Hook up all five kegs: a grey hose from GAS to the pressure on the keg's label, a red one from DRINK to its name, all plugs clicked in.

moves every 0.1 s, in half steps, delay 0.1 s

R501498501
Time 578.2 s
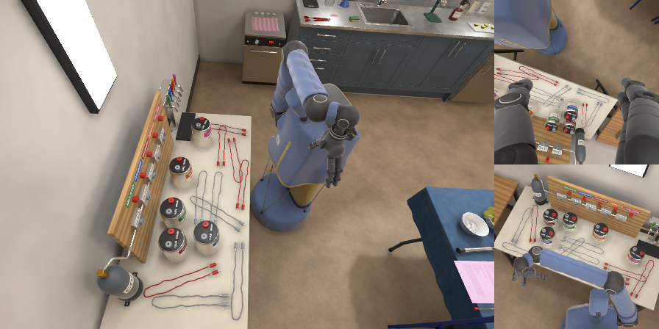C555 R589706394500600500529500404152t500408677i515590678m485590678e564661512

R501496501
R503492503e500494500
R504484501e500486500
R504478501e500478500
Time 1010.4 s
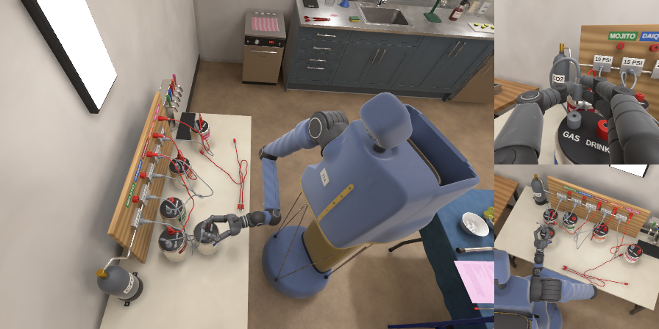C555 R468798355404496474474498597010t500485676i515515678m485519678e554813486

R503498497500516500500
hold
Rt500522489i500482492m500481493
Rt500517492i500486495m500485495
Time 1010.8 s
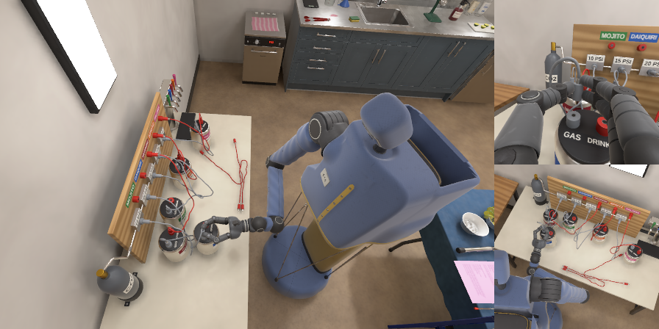C555 R468798355402496483483498599009t500485676i515515678m485519678e565821475

R506500497499500501500e510502502
R511512495e534508501
R517526495499500501500i500486494e555512499
R513526496e552512499
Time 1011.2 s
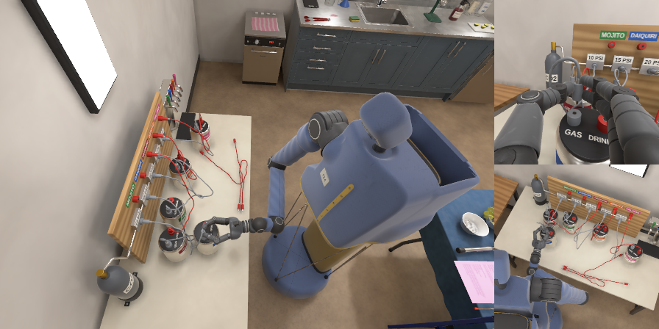C555 R469799355402496483483498599010t500485676i515515678m485519678e568822474

R503518497499500501500e537508501
R496510499e525504500
R494508500e520504500
R496506499e511502500
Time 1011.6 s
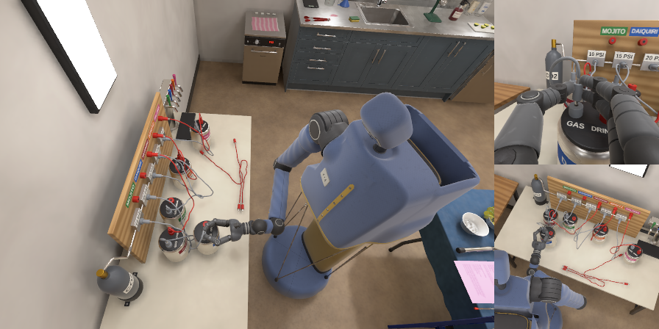C555 R469804355402495483483499599010t500485676i515515678m485519678e577824473

R496504496
R499504496
R503504497
R504504499
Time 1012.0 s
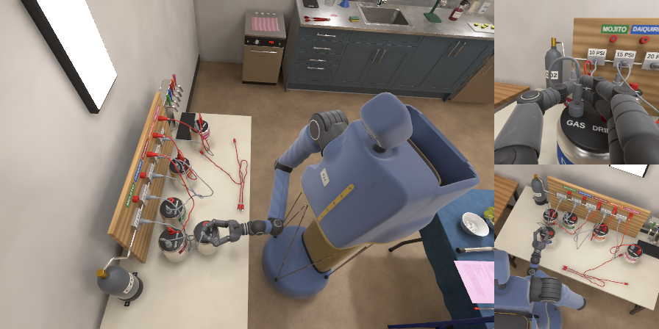C555 R468806354402495483483499599010t500485676i515515678m485519678e579825473

R504506499
Rt500520490i500484493m500483493
R503504500t500522489i500482492m500481492
Rt500525487i500480491m500479491
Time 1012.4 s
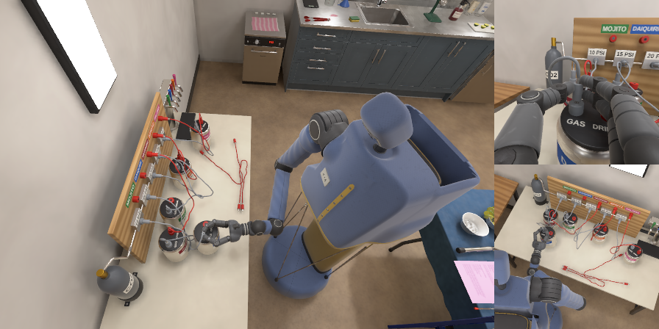C555 R469806354402495483483499599010t500485676i515515678m485520678e579825473

Rm500479492
hold
R504504499
R504512499
R503520497
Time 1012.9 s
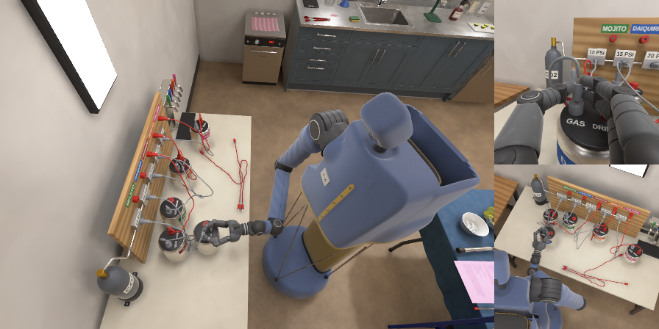C555 R468806354402494483483499599009t500485676i515515678m485519678e579825473

R503526497
R504530499
R503524497
hold
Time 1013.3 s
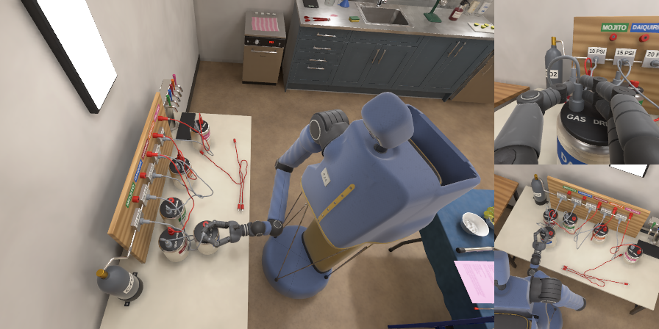C555 R469809354402493483483499599010t500485676i515515678m485519678e579825473

R501522499
hold
hold
R501506499
R501492499e494498506
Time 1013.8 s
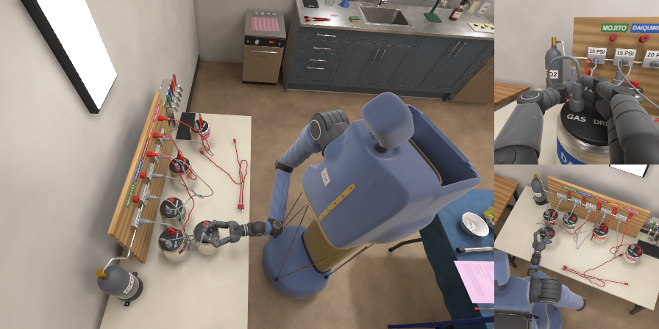C555 R469809354402493483483499599010t500485676i515515678m485520678e579825473

R501490499
hold
hold
Rt500524488i500481492
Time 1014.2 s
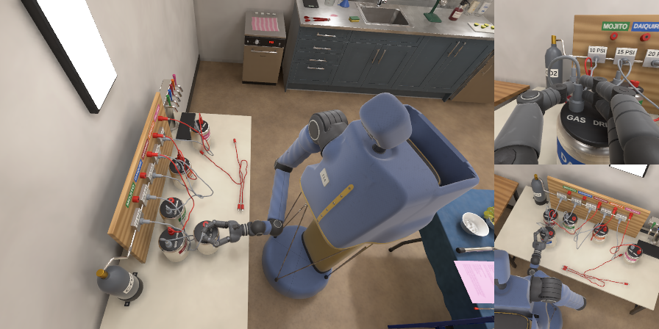C555 R468808354402495483483499599009t500485676i515514678m485519678e579825473

R501494499t500516492i500488494m500485494
R501496499t500501498i500500499m500496498
R504496499t500491500i500508500m500504499
R510494499t500490501i500510501m500505500
R518494502t500490501i500509501
R528496503t500496501i500504501
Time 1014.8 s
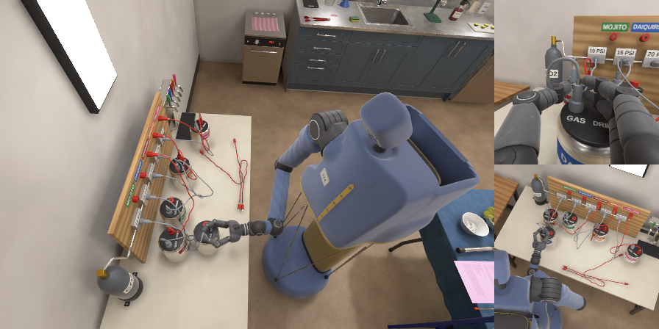C555 R469808354402495483483499599021t500478676i515520678m485522678e579825473

R535498505t500499500i500501500
R527498502
hold
hold
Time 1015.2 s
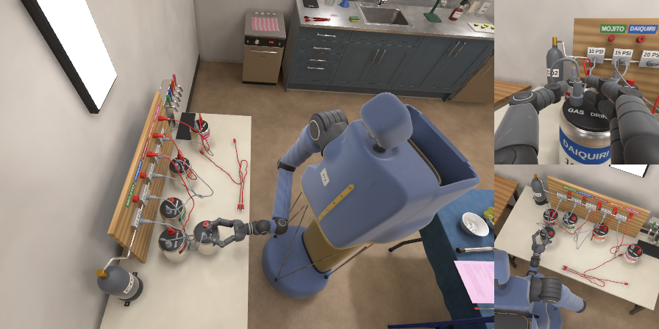C555 R475807355402495483483499599028t500474677i515524678m485524678e583825474

hold
hold
hold
R525494503
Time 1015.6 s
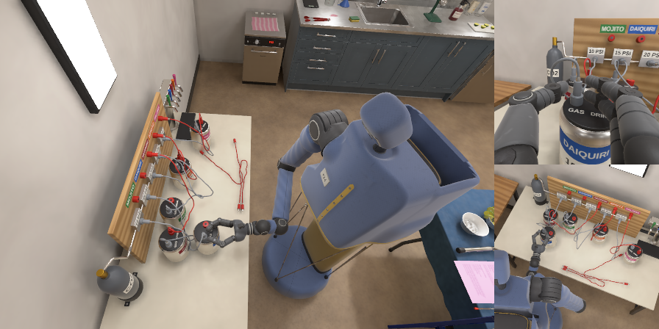C555 R475807355402495483483499599028t500474677i515524678m485524678e584825474

R548490506e544500511
R571484510e563500514
R579482513501498501500e556494526
R568488515514486506500
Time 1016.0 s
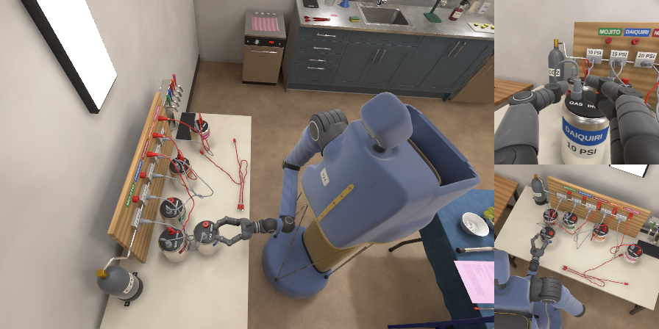C555 R485805357402495483483499598028t500474677i515524678m485524678e592825476

R546494516528472512500
R531498517535464516500
R524502519535464516500
R522506520534464518500
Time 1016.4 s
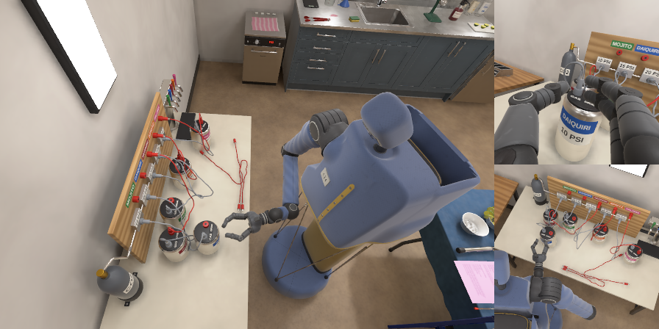C555 R495805360407493463465478591028t500474677i515524678m485524678e590816496

R522506520532464519500
R519508523534464520500e419392620
R518510524534462523500e416384612
R517512529532460525500e421376605
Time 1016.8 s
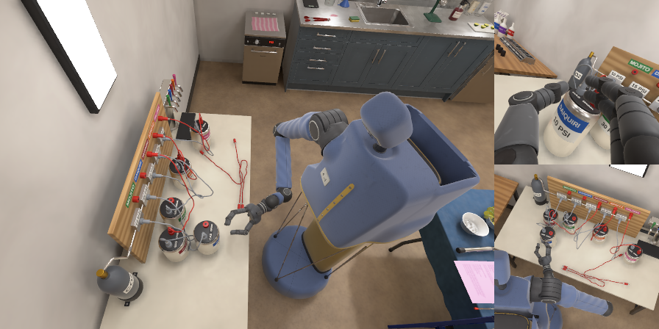C555 R500807365421493440449452572028t500474677i515524678m485524678e576798521

R515516533534458526500
R514518537536456529500
R516522540538452533500
R513524543538450533500
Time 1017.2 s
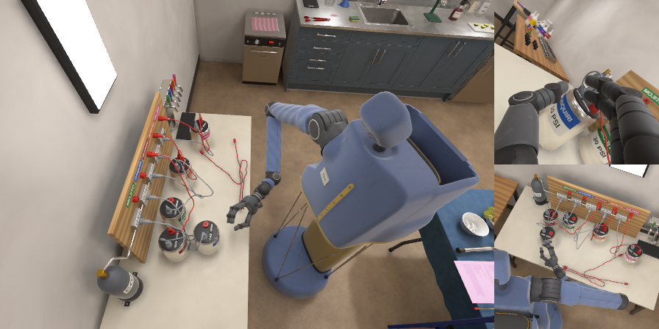C555 R503811372443498418445427540028t500474677i515524678m485524678e561773540

R509524544536450535500
R506524544536450535500
R506524544538450536500
R505524545538450536500
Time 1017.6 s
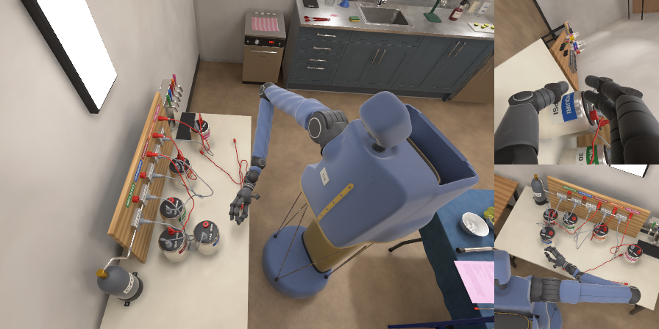C555 R506816380474511404458409502028t500474677i515524678m485524678e550747551

R504524544538448536500
R501526544538448536500
R499526545538450536500
R501524544536450535500
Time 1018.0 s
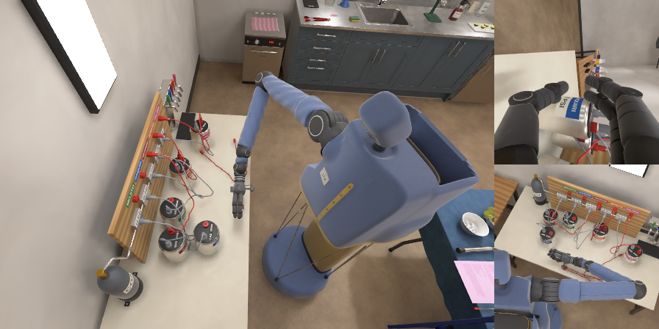C555 R508823390502533406489406467028t500474677i515524678m485524678e543731555

R499524542538448536500
R498526541538448536500
R499526540538448536500e454496478
R498526538536448535500e450502474
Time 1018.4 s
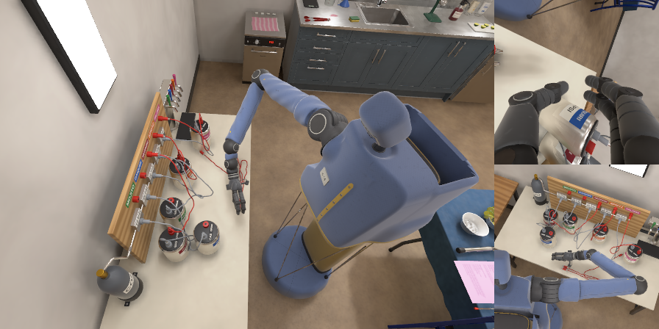C555 R509829399522558421528419448028t500474677i515524678m485524678e537727553

R499526537538448536500
R499526534538448536500
R501528533536448537500
R500530531536448537500
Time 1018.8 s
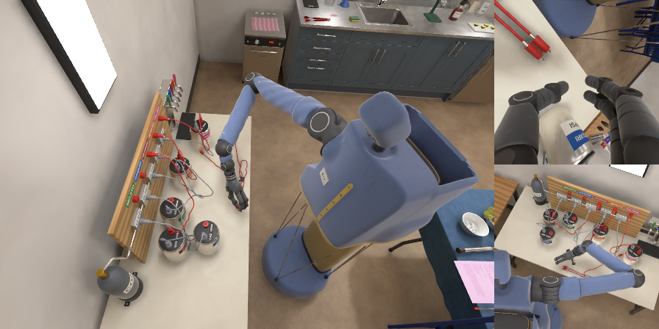C555 R509836408528581448566445449028t500474677i515524678m485524678e527728547

R500530528536448537500
R500530523536448537500
R501532518536448537500
R501532513535448536500e438544427
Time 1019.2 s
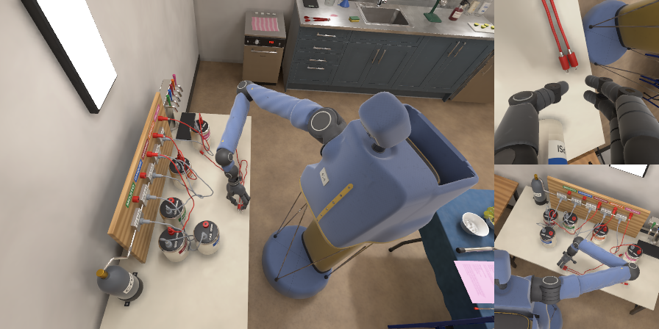C555 R509844414517596478592476469028t500474677i515524678m485524678e516735537

R501532507532450536500e435536421
R500520503522466526500e451520441
R499506499513484513500
R499498499
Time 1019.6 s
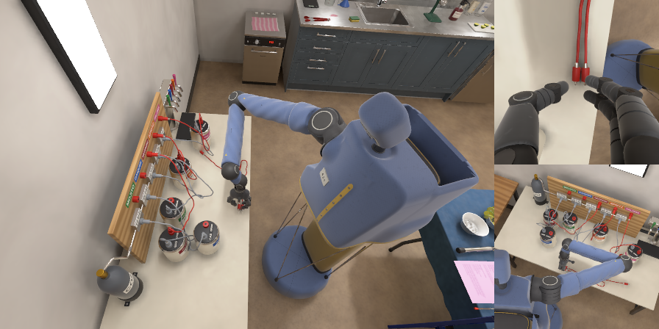C555 R509849417501600498600498494028t500474677i515524678m485524678e505742524

hold
hold
hold
R497510508500502500500e504484513
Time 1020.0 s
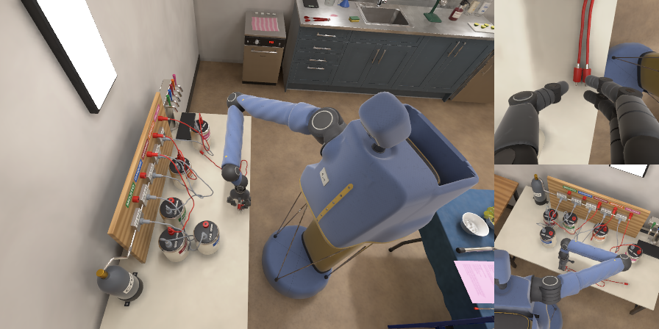C555 R509849417500600500600500496028t500474677i515524678m485524678e503743522

R493522518500504500500e507474521
R490528524500504500500e514478526
R491528522500504500500
R496528513
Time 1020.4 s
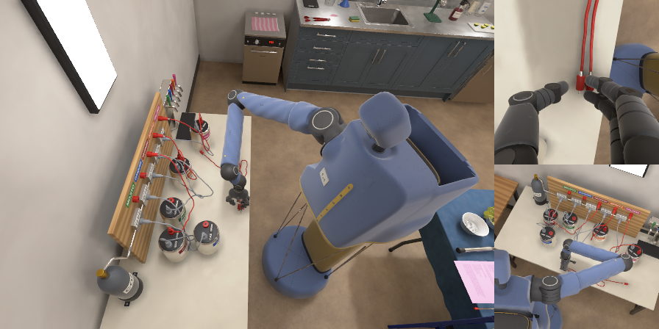C555 R507854420500600500600500494028t500474677i515524678m485524678e504740524

R500524503
R506522497
R510518499
R510510499m500499500
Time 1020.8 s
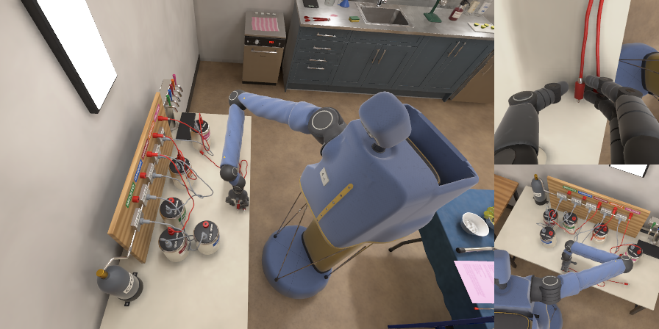C555 R507860422500600500600500493028t500474677i515524678m485524678e506742525

hold
hold
hold
Rt500501500m500501500
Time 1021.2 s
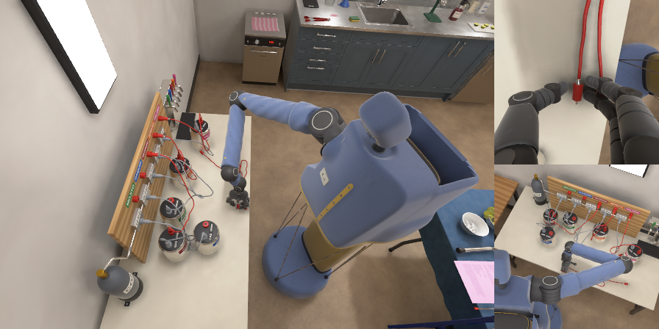C555 R507861422500600500600500493027t500474676i515524678m485523678e506742525

R501500499t500505500i500495500m500495500
hold
Rt500505500i500495500
Rt500505500i500495500m500495500
Rt500505500i500495500m500495500
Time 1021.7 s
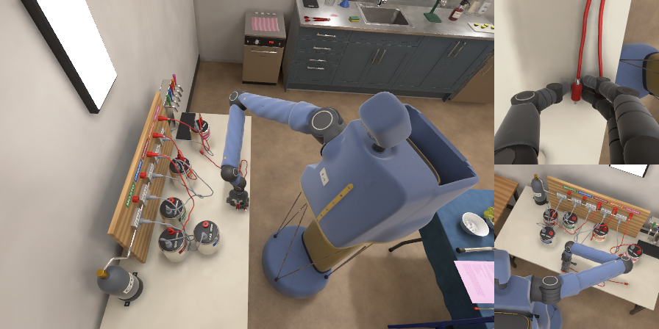C555 R507861422499600500600501493020t500477677i515520678m485519678e506742525

Rt500505500i500495500m500495500
R504502499t500501500i500495500m500501500
Ri500495500m500501500
Rt500505498i500497499m500496499
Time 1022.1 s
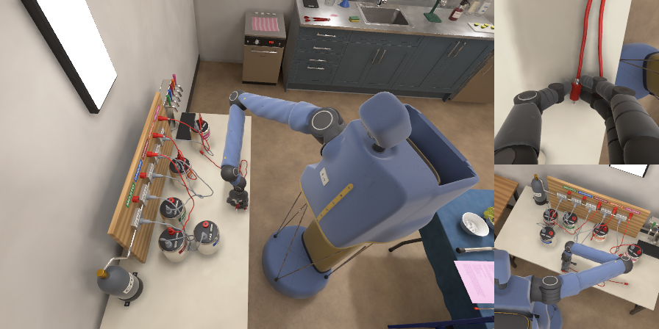C555 R507861422499600500600501493013t500480677i515515678m485517678e506742525

Rt500516494i500491496m500487495
Rt500525489i500485493m500481492
Rt500527487i500482491m500479491
hold
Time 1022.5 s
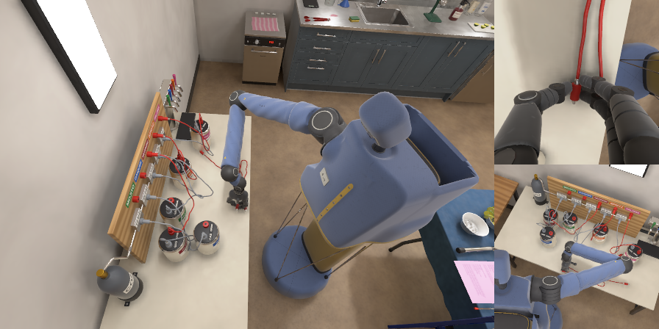C555 R507861422499600500600501493010t500482676i515513678m485515678e506742525

R504504499t500525488
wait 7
R503502497
R503500497
R503498497
R504490499
R504478499
R501462499
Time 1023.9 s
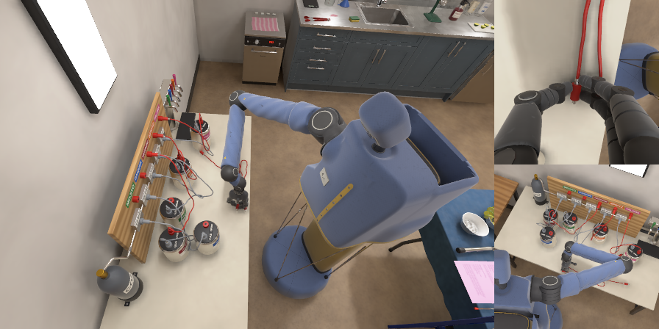C555 R507861422500600500600500493009t500482676i515512677m485515678e506742525

R501446499e491468508
R501450499e487464507
R501472499e493476504
hold
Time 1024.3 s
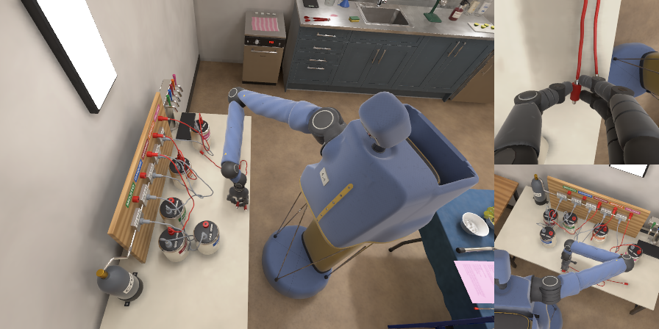C555 R507853422499600500600501493009t500482676i515512677m485515678e504737526

hold
hold
R500474500494506491500
R496450501488514481500
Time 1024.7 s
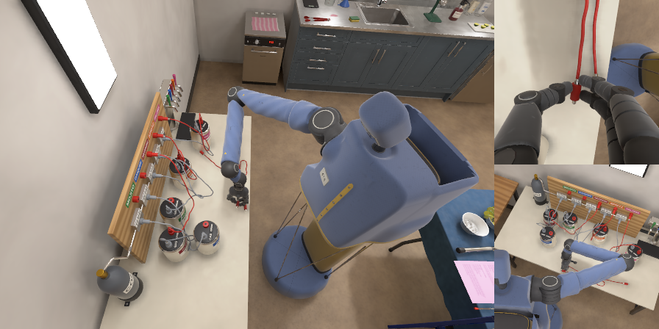C555 R507851422501600500600499493009t500482676i515512677m485515678e504736525

R490426504481520471500
R484410507477524464500
R476396512472530457500
R467386515470532454500
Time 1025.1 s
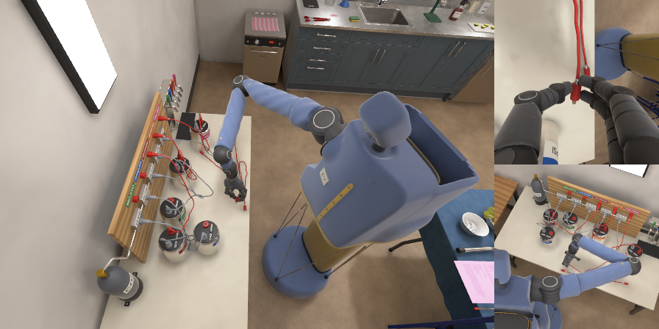C555 R505835423521597484595476479009t500482676i515512677m485515678e510726536

R463382516468532456500
R462380518470532457500
R463380519471532461500
R463378519474530467500
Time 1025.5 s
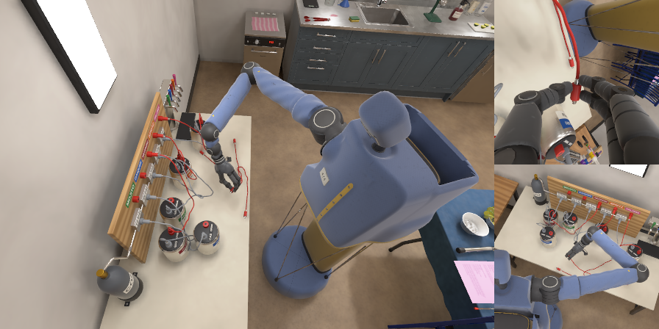C555 R498810426542580457576443467009t500482676i515512677m485515678e522713548

R466380519478528471500
R470380518481526477500
R471380517485524481500
R471376517488524484500
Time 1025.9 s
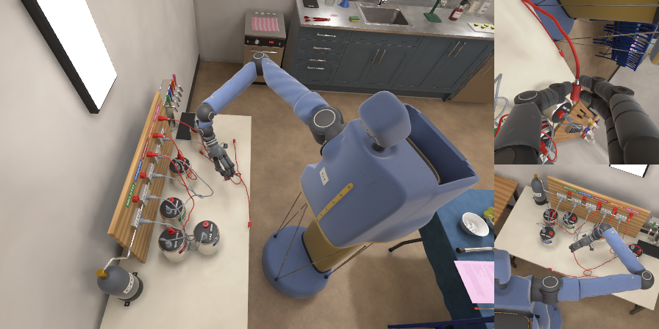C555 R491785430544565438557426464009t500482676i515512677m485515678e533704555

R471376514490524487500
R471376514492522489500
R473378515493522490500
R473378515494522491500
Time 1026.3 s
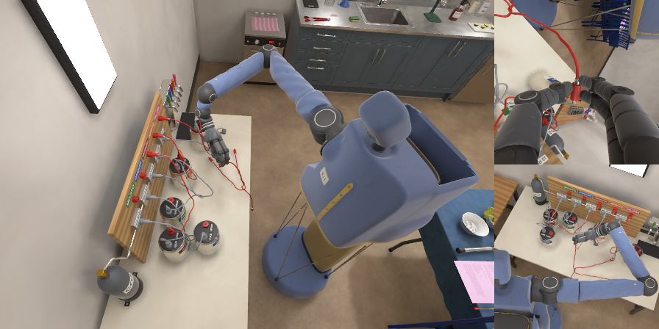C555 R484759433538557427544420460009t500482676i515512677m485515678e543695561

R476376515497522491500
R476376512497522491500
R476378512497522491500
R476378512497524491500e531490512
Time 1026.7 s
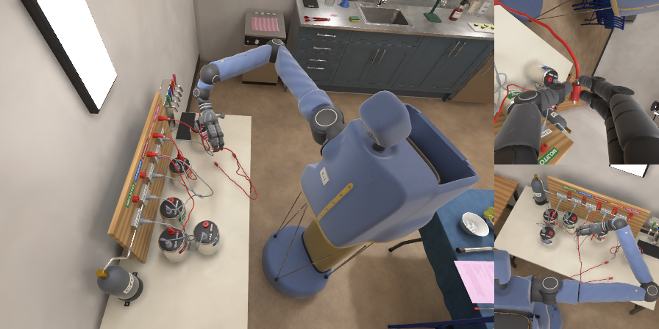C555 R479736436530554422534417455009t500482676i515512677m485515678e551689564

R477380511499524493500
R476370512499524493500
R481376512497522494500
R487398507497520494500
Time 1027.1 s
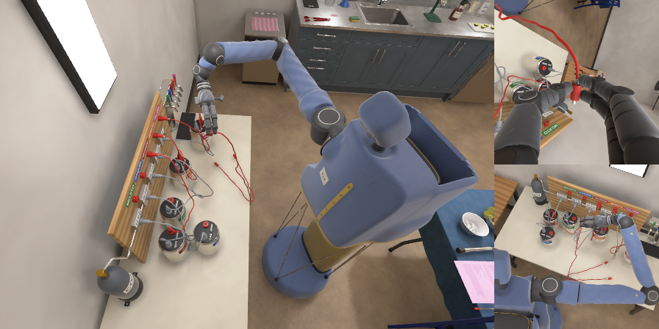C555 R472708440518553417520415451009t500482676i515512677m485515678e556687566

R487406507497520494500
R489412505497518494500
R493420504497516494500
R494428503499516496500
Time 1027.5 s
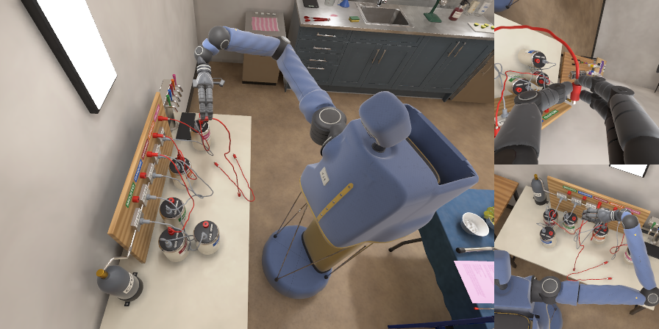C555 R469689442508551414509414450009t500482676i515512677m485515678e557686566

R497436500499514496500
R500442500499512496500
R501450499499512496500
R501458499500510497500
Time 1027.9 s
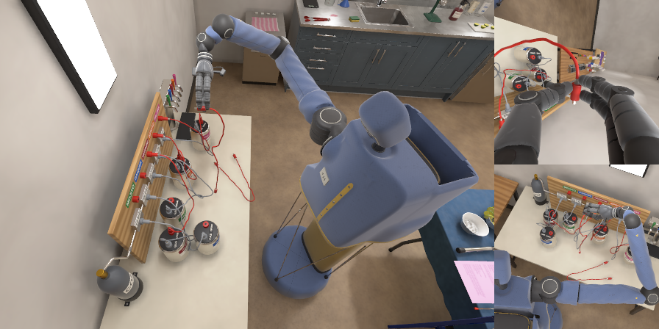C555 R467676442501550414502414450009t500482676i515512677m485515678e556686566

R504474499
hold
R503498497
hold
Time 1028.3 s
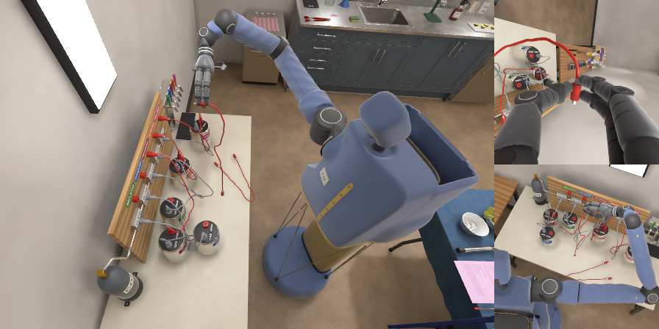C555 R467672442498550414499414450009t500482676i515512677m485515678e555685565

hold
hold
R506496497
hold
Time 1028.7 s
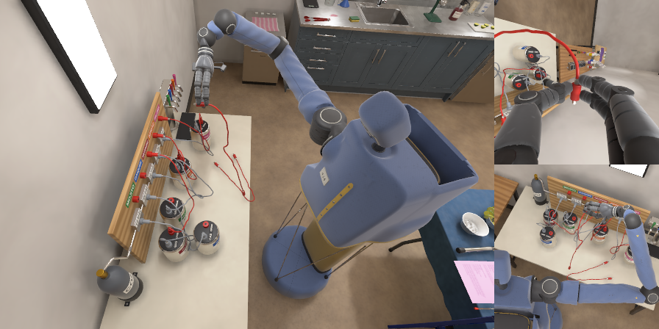C555 R467672442498550414499414450009t500482676i515512677m485515678e555685565

hold
hold
hold
hold
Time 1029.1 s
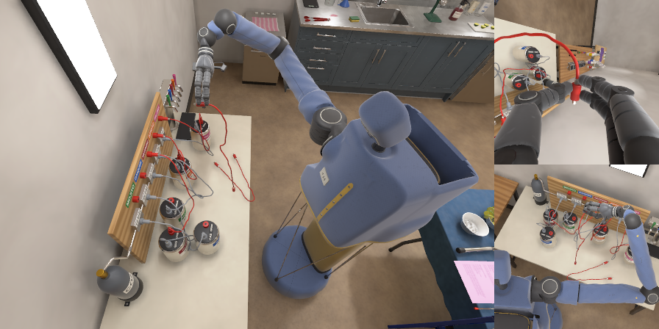C555 R467672442498550414499414450009t500482676i515512677m485515678e555685565

hold
hold
hold
hold
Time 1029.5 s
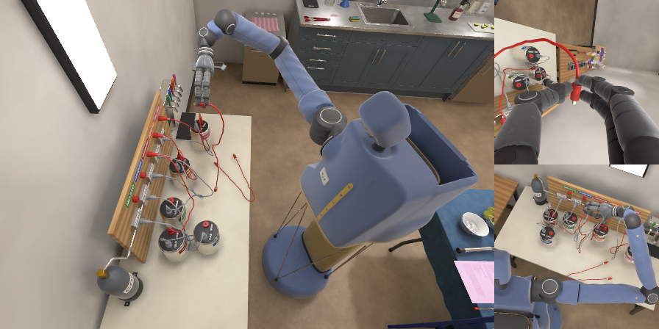C555 R467672442498550414499414450009t500482676i515512677m485515678e555685565

hold
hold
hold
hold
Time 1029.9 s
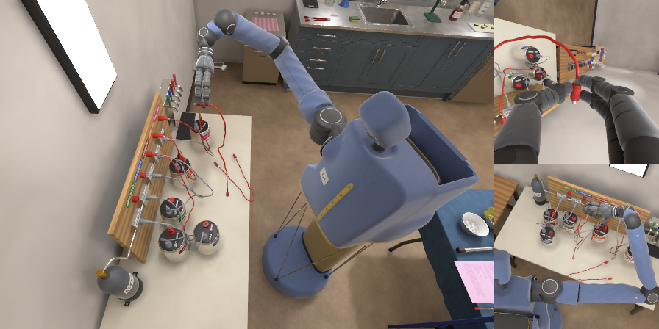C555 R467672442498550414499414450009t500482676i515512677m485515678e555685565

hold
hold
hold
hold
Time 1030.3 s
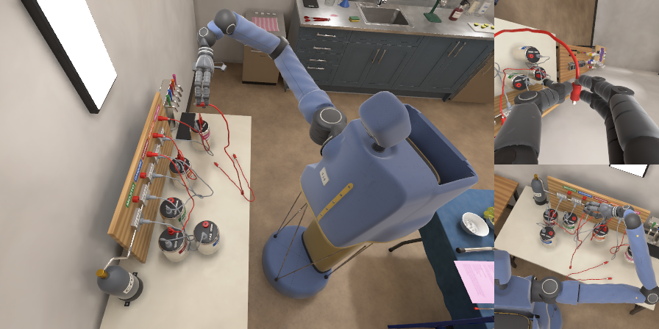C555 R467672442498550414499414450009t500482676i515512677m485515678e555685565

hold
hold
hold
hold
